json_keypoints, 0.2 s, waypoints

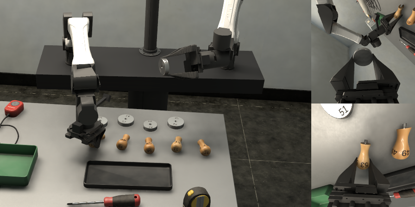R 520 -200 14, 8 -1 -100, 52 85 3, 33. L 422 23 248, 34 -94 1, 51 17 -84, 52. Camera 1859 -113 1035, -84 7 -54, 4 100 5
{"right": {"points": [510.4, -198.3, 133.3, 506.6, -222.3, 12.8, 534.3, -176.9, 14.6]}, "left": {"points": [382.1, 136.0, 246.5, 440.9, 29.1, 217.7, 404.0, 16.8, 278.8]}}

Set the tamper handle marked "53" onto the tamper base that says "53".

{"right": {"points": [504.3, -199.0, 145.2, 505.2, -219.7, 24.5, 530.3, -178.4, 27.4]}, "left": {"points": [382.1, 136.0, 246.6, 439.7, 28.7, 219.7, 405.2, 17.2, 276.7]}}
